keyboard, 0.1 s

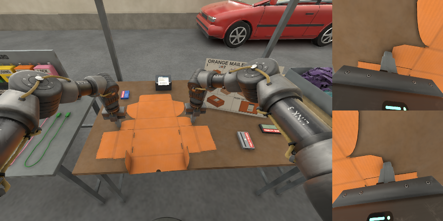R 157 600 529, 0 100 0, 100 0 9, 0. L -270 600 494, -1 100 0, 100 1 9, 0. Base. Camera 612, 0 70 71, 100 0 0

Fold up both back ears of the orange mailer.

R> a1 r6 L> r6
